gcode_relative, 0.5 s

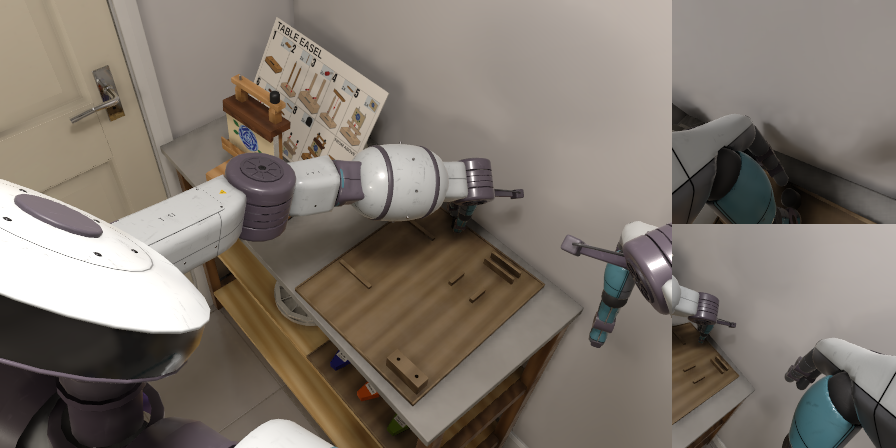R 576 -387 421, 0 0 -100, 100 0 0, 119, tips 21 -14 152, 30 130 154, 6 130 155. L 931 -56 38, -5 -3 -100, -83 -55 5, 17, tips 21 -32 153, 23 -84 155, 9 -55 93. Base. Camera -27 -307 1129, 55 34 -76, 52 -86 0

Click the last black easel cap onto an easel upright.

T2 G91 G1 X0.4 Y0.5 Z-3.0 A0.0 B0.0 C0.0 S16.8
